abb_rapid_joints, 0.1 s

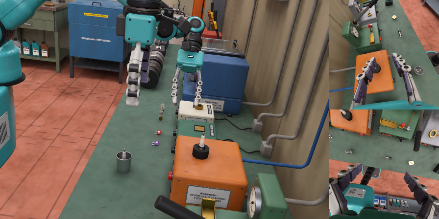R joints 2 18 104 0 90 -2, 562 -192 437, 0 0 -100, 0 -100 0, 116. L joints 9 50 123 45 96 -97, 670 102 308, 0 -71 -70, -100 0 0, 50. Torso joints 372. Camera 641 -794 693, -3 90 -43, 99 8 10
T_ROB_R: MoveAbsJ [1.5,18.2,104.2,0.0,89.9,-1.6], vmax, fine, tool0;
T_ROB_R: g_MoveTo 116.0;
T_ROB_L: MoveAbsJ [9.4,49.6,123.0,44.9,96.4,-96.7], vmax, fine, tool0;
T_ROB_L: g_MoveTo 50.1;
Set_torso [372.3];

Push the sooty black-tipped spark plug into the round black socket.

Stop;
